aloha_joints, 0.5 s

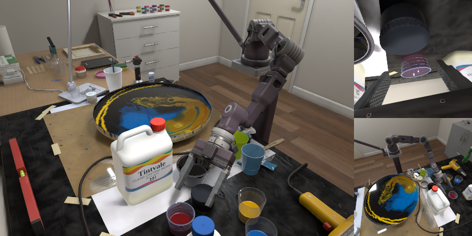R joints -58 85 -37 72 -4 -15 53, 694 351 74, 73 26 -63, -33 94 0, 89. Camera 1011 755 621, -47 -72 -51, -84 54 0
[-1.014, 1.487, -0.642, 1.259, -0.070, -0.270, 0.923, 0.81]

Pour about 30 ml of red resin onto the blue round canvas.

[-0.860, 1.691, -0.631, 0.766, -0.135, -0.042, 0.977, 0.73]
